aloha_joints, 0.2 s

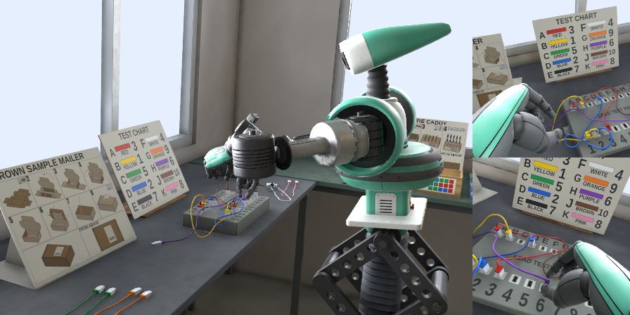R joints 41 76 -57 121 46 -39 69, 476 -218 83, 5 40 -92, 100 -10 1, 3, tips 15 34 124, 16 60 125, 7 43 73, -10 41 64, -21 40 56. L joints 87 52 -88 127 45 -59 99, 472 25 200, 5 -49 -87, -100 -7 -2, 9, tips 15 -30 124, 16 -64 125, 6 -44 74, -10 -40 66, -21 -39 60. Torso joints 261. Base. Camera -150 1647 635, 33 -92 -21, -94 -35 6
[1.516, 0.913, -1.529, 2.212, 0.785, -1.030, 1.732, 0.10, 0.015, -0.030, 0.124, 0.016, -0.064, 0.125, 0.006, -0.044, 0.074, -0.010, -0.040, 0.066, -0.021, -0.039, 0.060, 0.717, 1.320, -0.989, 2.105, 0.800, -0.687, 1.212, 0.03, 0.015, 0.034, 0.124, 0.016, 0.060, 0.125, 0.007, 0.043, 0.073, -0.010, 0.041, 0.064, -0.021, 0.040, 0.056, 0.261, 0.000, 0.000, 0.000]

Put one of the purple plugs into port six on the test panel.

[1.516, 0.912, -1.529, 2.211, 0.786, -1.029, 1.731, 0.10, 0.015, -0.030, 0.124, 0.015, -0.064, 0.125, 0.006, -0.044, 0.073, -0.010, -0.040, 0.065, -0.021, -0.039, 0.060, 0.719, 1.319, -0.988, 2.106, 0.802, -0.692, 1.211, 0.12, 0.014, 0.029, 0.124, 0.015, 0.065, 0.125, 0.006, 0.043, 0.074, -0.010, 0.041, 0.066, -0.021, 0.040, 0.058, 0.261, 0.000, 0.000, 0.000]
